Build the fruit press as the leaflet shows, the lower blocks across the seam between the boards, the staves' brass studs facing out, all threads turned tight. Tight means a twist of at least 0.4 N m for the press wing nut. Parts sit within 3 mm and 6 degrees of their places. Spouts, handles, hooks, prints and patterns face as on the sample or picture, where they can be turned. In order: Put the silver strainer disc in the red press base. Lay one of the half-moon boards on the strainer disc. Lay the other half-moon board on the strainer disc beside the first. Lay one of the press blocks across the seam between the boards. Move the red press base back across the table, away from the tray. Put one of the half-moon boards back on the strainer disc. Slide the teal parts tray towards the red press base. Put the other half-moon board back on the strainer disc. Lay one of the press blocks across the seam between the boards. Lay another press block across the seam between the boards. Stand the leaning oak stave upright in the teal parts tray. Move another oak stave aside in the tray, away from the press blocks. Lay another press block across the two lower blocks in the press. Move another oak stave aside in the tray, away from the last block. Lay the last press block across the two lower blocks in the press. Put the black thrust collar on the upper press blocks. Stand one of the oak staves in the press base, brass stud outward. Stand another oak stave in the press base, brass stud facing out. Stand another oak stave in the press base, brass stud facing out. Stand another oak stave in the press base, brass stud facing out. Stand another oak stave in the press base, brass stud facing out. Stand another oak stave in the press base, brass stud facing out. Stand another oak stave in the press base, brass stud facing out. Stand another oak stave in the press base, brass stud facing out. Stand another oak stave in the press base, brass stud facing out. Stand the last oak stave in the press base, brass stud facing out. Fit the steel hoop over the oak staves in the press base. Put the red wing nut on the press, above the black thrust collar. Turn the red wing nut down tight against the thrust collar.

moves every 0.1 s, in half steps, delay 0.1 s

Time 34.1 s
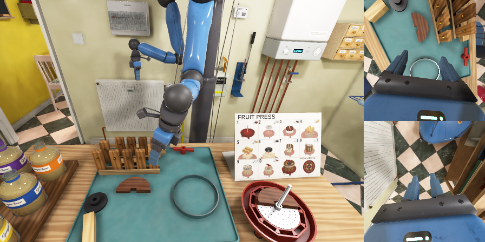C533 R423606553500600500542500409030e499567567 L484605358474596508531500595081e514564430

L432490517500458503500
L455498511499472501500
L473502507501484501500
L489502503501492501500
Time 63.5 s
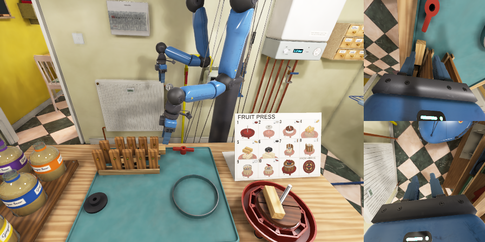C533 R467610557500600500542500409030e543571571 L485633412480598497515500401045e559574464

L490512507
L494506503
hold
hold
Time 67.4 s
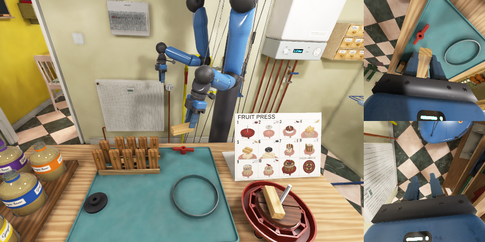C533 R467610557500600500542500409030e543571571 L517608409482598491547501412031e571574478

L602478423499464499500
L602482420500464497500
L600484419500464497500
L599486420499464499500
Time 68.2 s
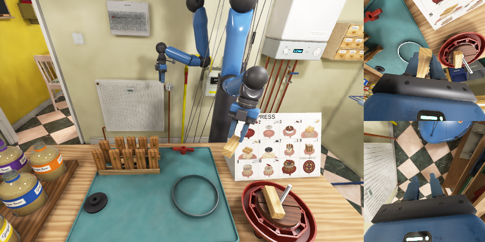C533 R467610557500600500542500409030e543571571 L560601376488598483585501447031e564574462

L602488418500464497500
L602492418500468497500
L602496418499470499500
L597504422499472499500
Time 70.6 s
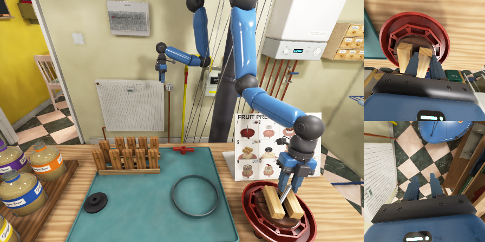C533 R467610557500600500542500409030e543571571 L598627343498598480600500491031e576566431

L497512500
L500508500500500500510
L500504500500500500507
hold
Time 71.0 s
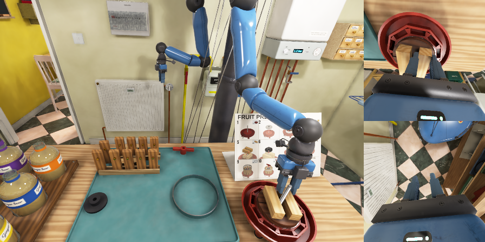C533 R467610557500600500542500409030e543571571 L598629343498598480600500491031e576566431

hold
hold
hold
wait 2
L500486500500500500486
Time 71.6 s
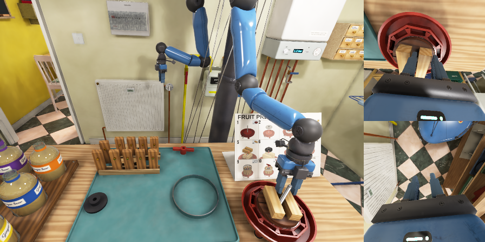C533 R467610557500600500542500409030e543571571 L598630343498598480600500491038e576566431

L499474501
L484474507500504500500
L468476516501508499500
L444472523503512500492
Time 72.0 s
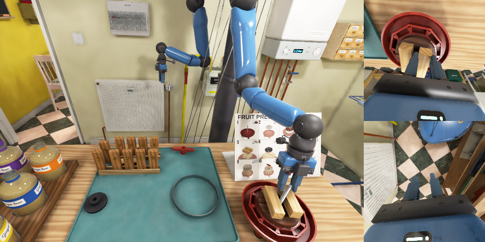C533 R467610557500600500542500409030e543571571 L597626344498598480600500490031e575566432

L415468534503518503500
L394464541503526503500
L383462547504528501500
L377462550506532500500
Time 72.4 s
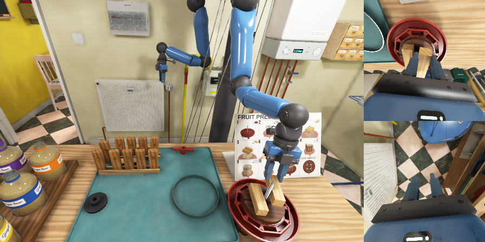C533 R468610556500600500542500409030e543571571 L583619350497598482598499480031e570570439

L379466551506536500500
L376470551504538501500
L377474550504538501500
L373482551507540501500
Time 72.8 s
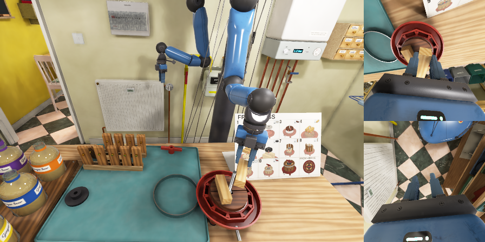C533 R468610556500600500542500409030e543571571 L558612359496599486591498460031e563572446

L366490553508546503500
L357498556510546507500
L355510547509540506500
L352516547513540504500
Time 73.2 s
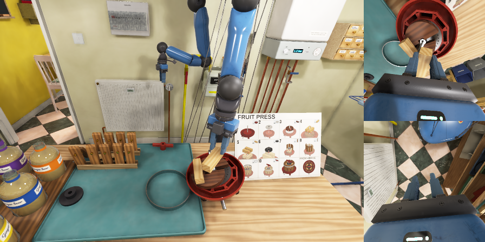C533 R469609557499600500542500409030e543571571 L536606369497599488577495436032e558572448

L352524542513540504500
L359520537510538501500
L400498527506528500500
L459492519
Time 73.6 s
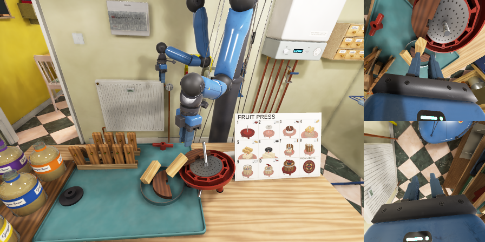C533 R467610557500600500541500409030e543571571 L505608378496600495555498416023e549571446

hold
hold
hold
L496502496
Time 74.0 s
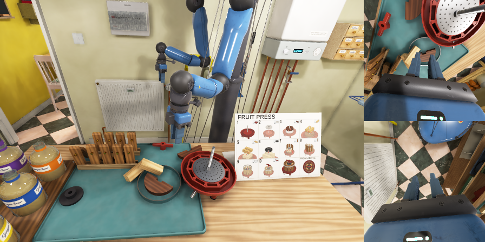C533 R468610557500600500542500409030e543571571 L501607380495600497551500414023e548570445

hold
hold
hold
hold
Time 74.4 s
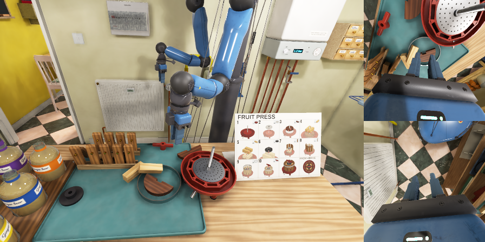C533 R467610556500600500542500409030e543571571 L500607379495600497551500414023e548570445

hold
L520496494500496500513
L537496486501488499500
L556496474503478500500
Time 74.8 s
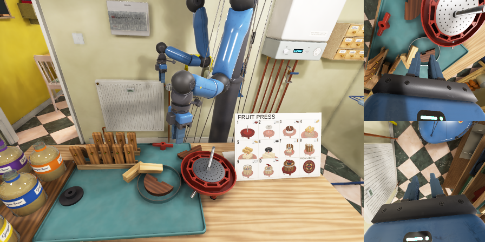C533 R467610557500600500542500409030e543571571 L502607379495600497552500414023e548570445

L576498466503468500500
L593498474503458500500
L600498490504454499500
L595498504504460499500
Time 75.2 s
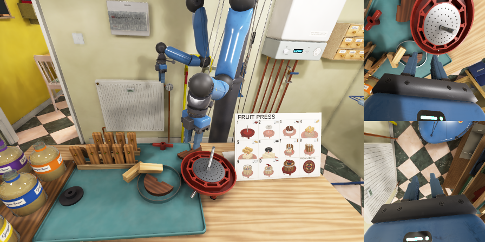C533 R467610557500600500542500409030e543571571 L518606373495600498570502429036e553571444

L581500512503468500500
L554504514501480499500
L528506508501490499500
L513506504
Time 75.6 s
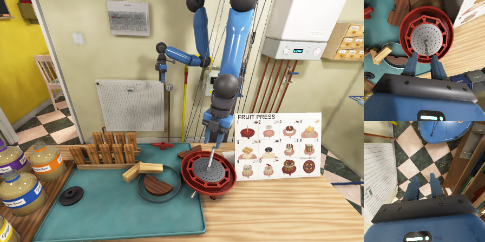C533 R467610557500600500542500409030e543571571 L536606375496600499585503448036e559572449

L506504500500498500500
hold
hold
hold
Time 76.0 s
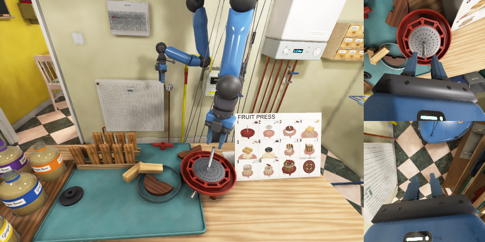C533 R467610557500600500542500409030e543571571 L537607376496600500587503450036e559573450

L500516500
L499534499
L497546500
L497550500
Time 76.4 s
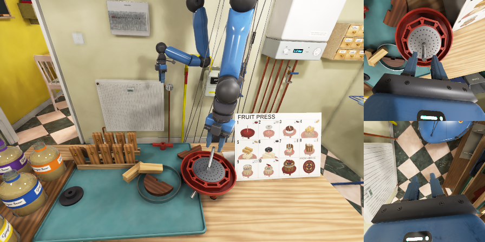C533 R467610557500600500542500409030e543571571 L537612376496600500587503450036e560573451

L500550500
L500546500
L500534500
L497520500
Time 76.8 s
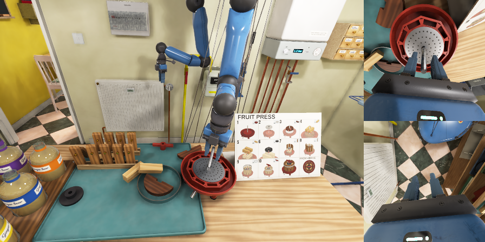C533 R467610557500600500542500409030e543571571 L537623376496600500587503450036e560573452

L499508499
L500502500
hold
L500500500499500499464
L500498500
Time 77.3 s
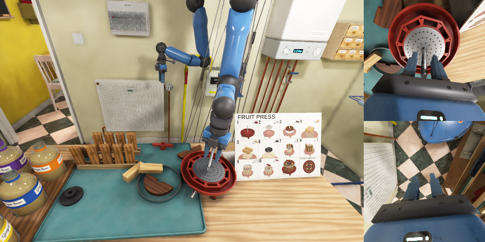C533 R467610557500600500542500409030e543571571 L537625375496600500587503450036e560573453

hold
hold
L500500500
hold
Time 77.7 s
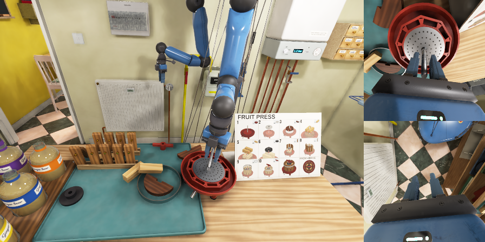C533 R467610557500600500542500409030e543571571 L537625375497600499587502450022e560573453

hold
hold
L501498499
L500488500
L500478500
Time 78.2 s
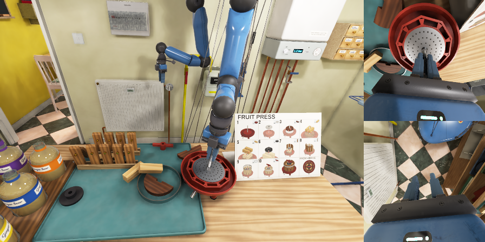C533 R467610557500600500542500409030e543571571 L537625376496600499587503450012e560573453

L499466499
L499452499
L497440500
L496436501
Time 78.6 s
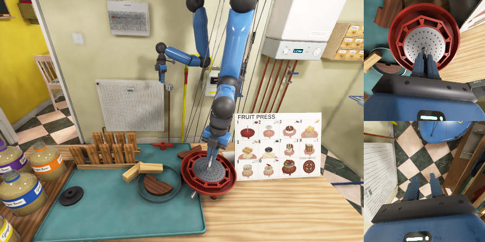C533 R467610555500600501542501409030e543572571 L537624375497600501587503450012e560573453

L497418503
L500428506497500503500
hold
hold
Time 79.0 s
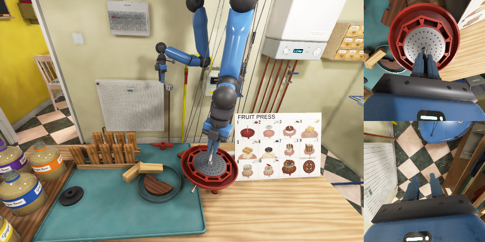C533 R467610556500600500542500409030e543571571 L536614375497600501587503450012e559573451

L500472503
L500468503
hold
L501468507497500503500
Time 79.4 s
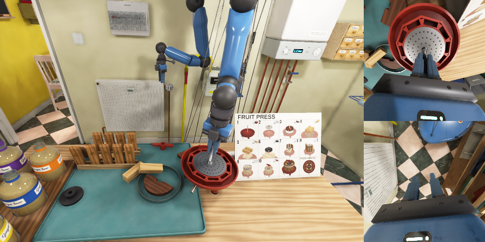C533 R467610556500600501542500409030e543571571 L536615375497600500587503450012e559573451

hold
L500468503
L500470486496496501500
L500474466496490501500
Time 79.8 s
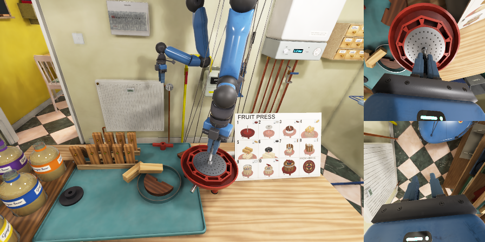C533 R467610556500600500542500409030e543571571 L536615375497600500587503450012e559573451

L500474452497486500500
L498472448497486500500
L498472448497488500500
L501470448497488500500
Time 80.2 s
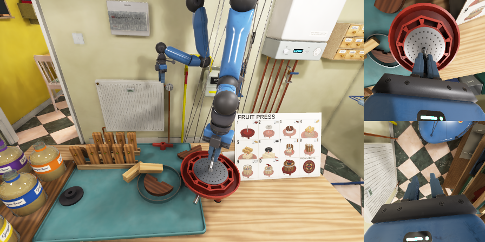C533 R467610556500600500542500409030e543571571 L536616365498600500591502458012e557571442

L507470450497486500500
L515470453497484500500
L527470462497486500500
L537470472499488499500
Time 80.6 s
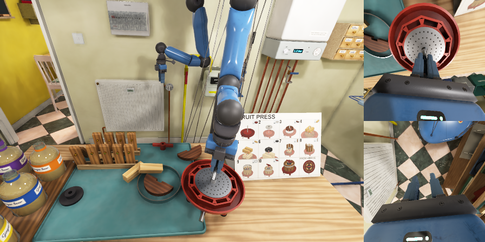C533 R467610556500600500542500409030e543571571 L537618353498600500595502469012e556567432

L541470481499488499500
L542470486499488499500
L542470486499488501500
L541472487499488501500
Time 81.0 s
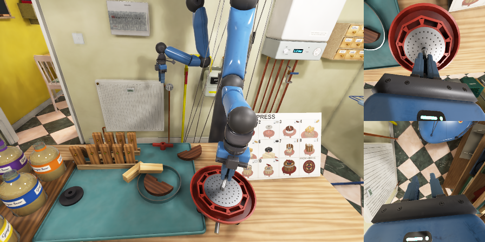C533 R467610555500600501542500409030e543571571 L546620347500600501598501478012e558565427

L530482493
L517488497499498499500
L506486500
L499480501
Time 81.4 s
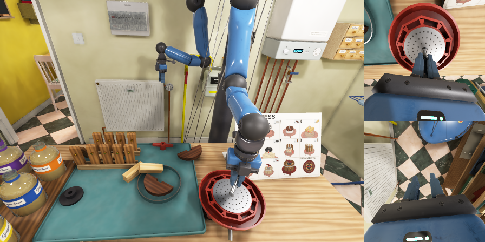C533 R467610555500600501542501409030e543571571 L553623345500600501599500484012e560564425

L497476503
L499474504
L500472506499500501500
hold
